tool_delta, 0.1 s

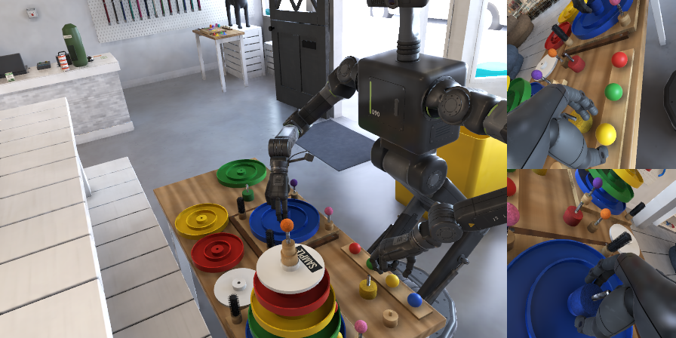R 24 781 1104, 0 100 1, -19 1 -98, 48, tips 14 15 125, 24 78 125, 6 79 126, -10 43 57, -22 41 51. L 300 783 794, 0 100 0, 90 0 -44, 47, tips 15 -16 124, 24 -77 126, 6 -78 125, -10 -40 66, -22 -39 60. Base. Camera 845, -5 48 88, 99 10 0

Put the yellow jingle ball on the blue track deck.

R499500500500501443501i499500500m500500500r500498505l501498505 L500500500500500500501t500500500i500499500m500500500r500500500l500500500 B500500500
